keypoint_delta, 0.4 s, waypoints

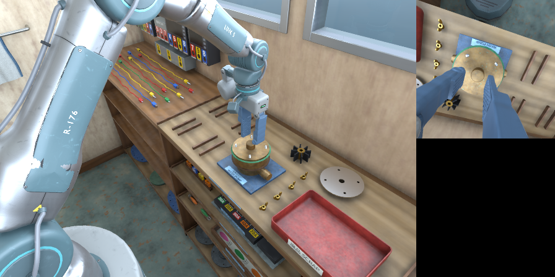R 73 528 655, -1 100 0, -58 -1 82, 38. Base. Camera 676, -5 64 77, 100 8 0

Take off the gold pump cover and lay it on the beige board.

R503532497499501500499501500 B500500500
